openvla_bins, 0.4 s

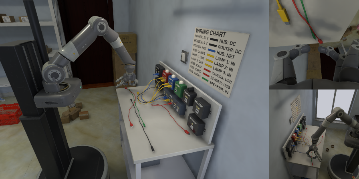R -52 -46 1432, -5 55 83, -100 -1 -5, 22, tips 0 -24 158, 30 123 159, 0 22 160, -30 125 157. Camera 671, -1 -89 -45

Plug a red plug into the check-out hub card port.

123 125 135 117 125 125 39 128 127 128 128 128 128 128 128 128 128 128 128
